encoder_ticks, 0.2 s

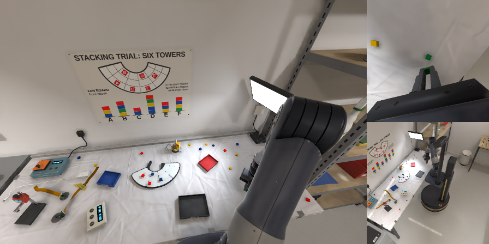R joints 40 38 111 0 31 3, 329 -228 54, 1 0 -100, -70 -72 0, 14. Torso joints 470. Base. Head -8 38. Camera 26 141 758, 78 -11 -62, -14 -99 0
2508,2481,3306,2050,2400,2087,14,470,0,0,2048,1958,2480

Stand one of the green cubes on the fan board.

2406,2466,3323,2048,2398,2176,0,470,0,0,2048,1958,2480
